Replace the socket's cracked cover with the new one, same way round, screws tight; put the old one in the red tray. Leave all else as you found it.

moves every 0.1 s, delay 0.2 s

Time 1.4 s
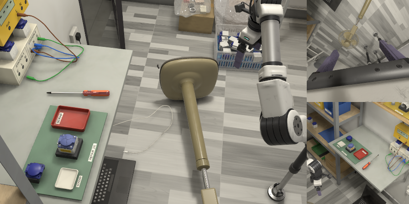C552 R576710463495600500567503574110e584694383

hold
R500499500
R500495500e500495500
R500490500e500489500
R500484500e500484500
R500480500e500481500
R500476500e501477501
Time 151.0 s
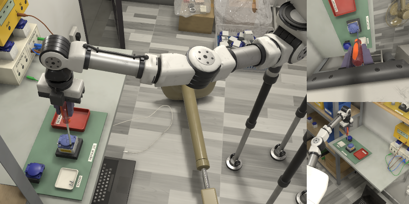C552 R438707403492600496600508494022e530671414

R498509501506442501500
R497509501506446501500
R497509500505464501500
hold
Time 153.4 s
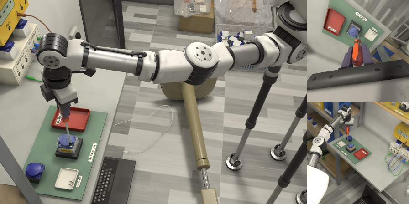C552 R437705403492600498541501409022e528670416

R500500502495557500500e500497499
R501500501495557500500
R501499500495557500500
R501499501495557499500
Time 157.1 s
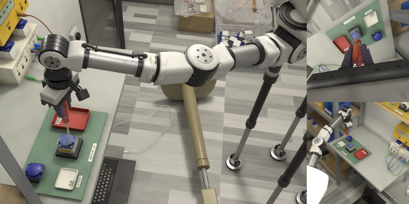C552 R437707403492600497469495405022e529671416

R499509499507442501500e502503494
R499509499507442501500
R498509500506442500500
R498509500506441500500
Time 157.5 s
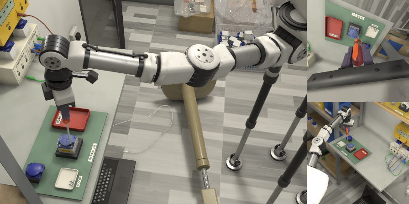C552 R437707403492600497548501412022e529671415

R498509500506441501500
R499509500507442501500
R498509500507442501500e502503497
R498509500507442501500e502501497
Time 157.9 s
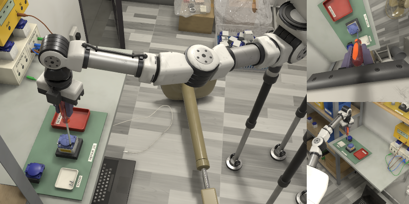C552 R438707403492600496597506475022e529671415

R498509500506441501500
R497509500506441501500
R497509500506445501500
R497509500504464501500
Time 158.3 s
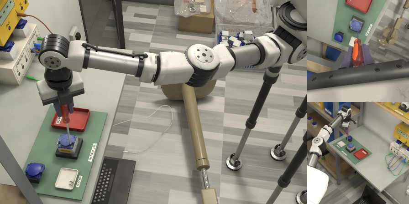C552 R438707403493600496584508553022e529671415

hold
hold
R497509499501499501500
hold
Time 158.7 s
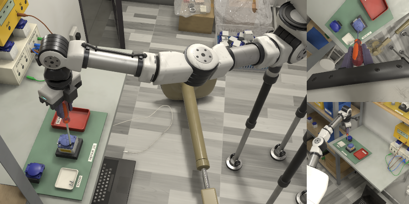C552 R438706403493600496556507582022e528671416

hold
R497505500
R498501500
R498498500
R499495500501503501500
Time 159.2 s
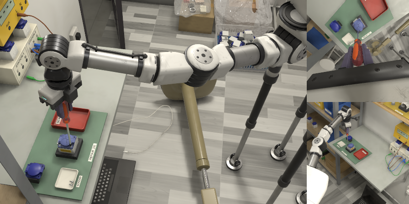C552 R438706403493600496556507583022e528671416

R499495500499522501500
R499497500497543500500
R499500499495554500500e499497500
R499501500495557500500
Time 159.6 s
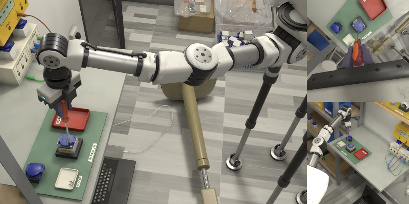C552 R437705403492600497571508570022e528671417

R499500500495557500500
R499500500495557499500
R499500501495557499500
R500500501495557499500
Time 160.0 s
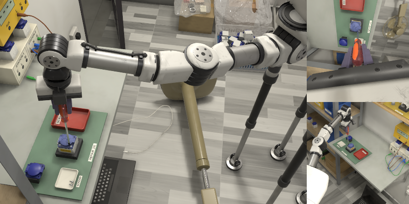C552 R437705403492600497599508507022e528670416

R500500501495557500500e500497499
R500500500495557500500
R500499501495557500500
R500499501495557499500
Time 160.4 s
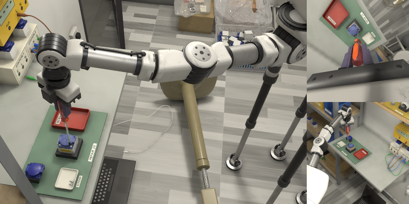C552 R437705403492600498573504432022e528670418

R500500501495556499500
R500500501495556499500
R500500500495557500500e501498498
R501500501495557500500
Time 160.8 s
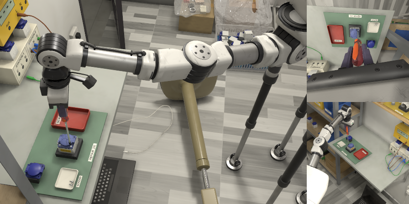C552 R437705403492600498501498400022e528670418

R501500500495557500500
R501500501495557499500
R501500500495557499500
R501500500495557500500e502498496
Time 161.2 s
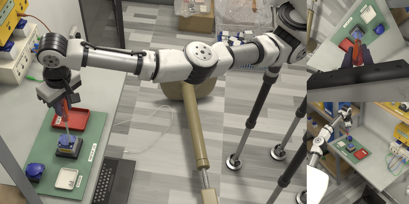C552 R437705404492600498429493430022e528670417

R501500499495557500500
R501499499495557500500
R501499500495557500500
R501500500495553500500
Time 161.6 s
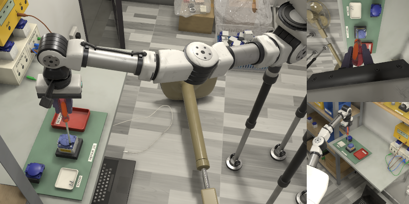C552 R437705403493600498401493514022e529670416

R501500499497534500500
R501500500499514500500
R500500500
hold
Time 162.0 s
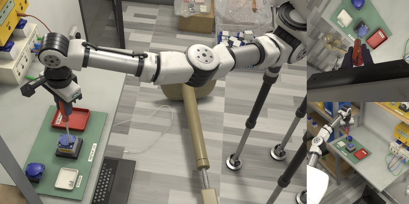C552 R438705403492600498426496567022e529670415

hold
hold
R501499499
R501500499
R501502499
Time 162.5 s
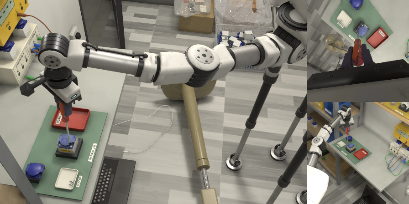C552 R438705403492600498428496569022e529670415

R500504500
R499506500
R499507500e499500499
R499508500500497500500
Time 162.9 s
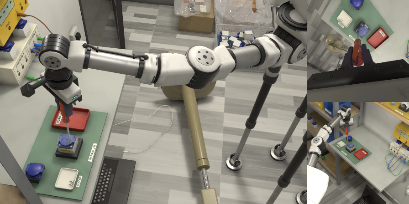C552 R438706403492600498428496569022e530671414

R499509499502478500500
R498508499504457500500
R498508500505445500500
R498508500505442500500
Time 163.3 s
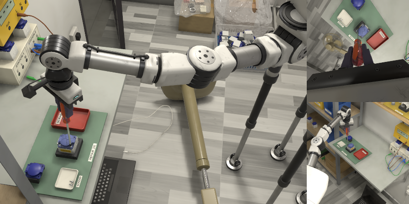C552 R438707403492600497416495554022e530671414

R498508499506441500500e498501501
R497508499506441500500e498500503
R498508499506442500500e497501501
R498508500505442500500e499503499
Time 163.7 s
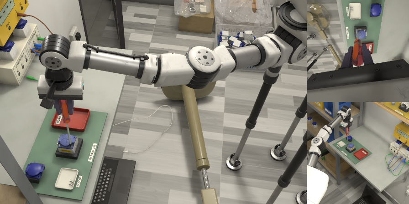C552 R438707403492600498401492486022e529671414

R498508499506441500500e500504499
R498508499506441500500e499504500
R498508499506442500500e499504500
R498508499506442500500e500504499
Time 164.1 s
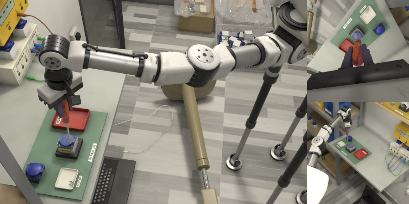C552 R437706403492600498451494413022e529671415

R499508499506441500500e500504498
R499508499506441500500e501504498
R499508499506442500500e502504497
R499508499506442500500e501504498
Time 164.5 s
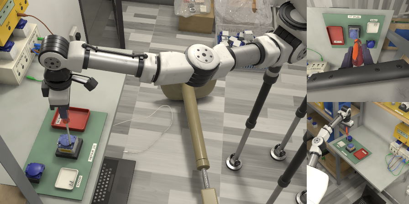C552 R437706403492600497530500404022e529671415

R499508500506442501500e500504496
R499508500506441501500e500505496
R498508500506441501500e502504496
R498508500506442501500
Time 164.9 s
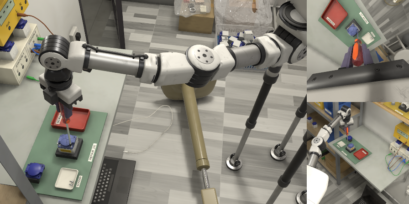C552 R438706403492600497584505447022e529671415

R498508500506442501500
R498508500506442501500
R497508499506441501500
R497508499506445501500e501503499
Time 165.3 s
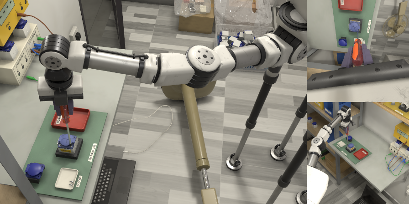C552 R438706403492600496597508525022e529671415

R497508499504464501500
R497508499502485501500
hold
hold
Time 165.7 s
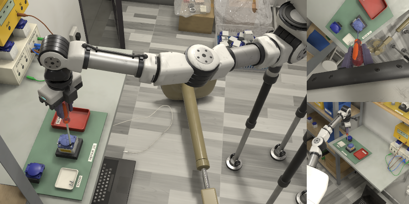C552 R438706403493600497558507581022e529671415

R498504500
R498500500
R498497500
R499495500500503501500
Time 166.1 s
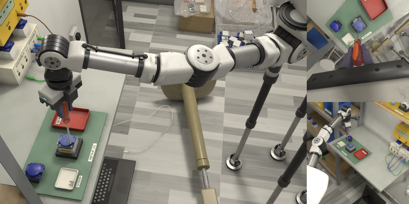C552 R438706403493600497556507583022e529671415

R499495500498522501500
R500498499496543500500
R499500499495554499500
R499500499495556499500
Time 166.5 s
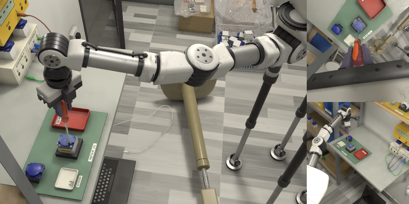C552 R437705403492600497571508570022e529670416

R499500500495557499500e501497503
R500500501495557500500
R500499501495557500500
R499500501495557499500
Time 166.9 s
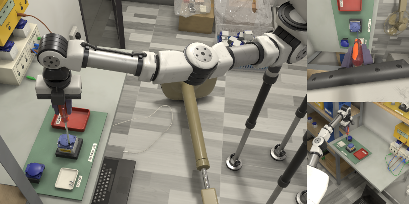C552 R437705402492600497600508497022e528670417

R499500501495557499500
R499500501495557499500
R500500500495557500500e501497500
R500500501495557500500
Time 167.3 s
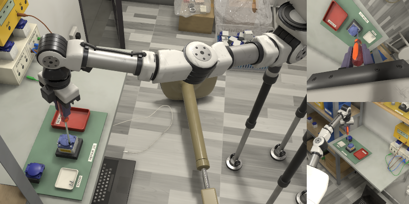C552 R437705403492600498558503419022e528670418

R501499500495557500500
R501499501495557499500
R501500501494556499500
R500500501494557500500
